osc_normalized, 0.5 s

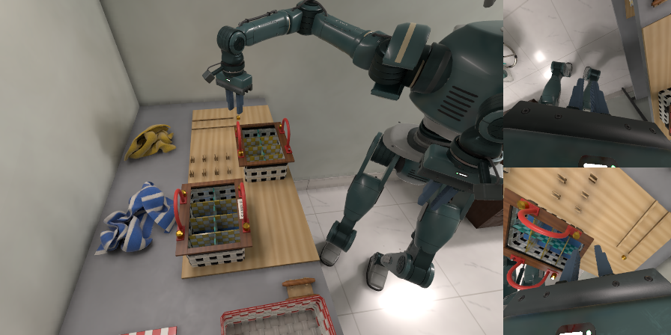R 208 -622 181, -1 0 -100, -15 -99 0, 28. L 338 -53 204, 0 0 -100, -2 -100 0, 14. Base. Camera 786 -228 614, -60 -35 -72, -50 87 0

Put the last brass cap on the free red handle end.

[-0.445, -0.270, -0.271, -0.003, 0.007, -0.544, 0.49, 0.000, 0.000, 0.000, 0.000, 0.000, 0.000, 0.75, 0.000, 0.000, 0.000]
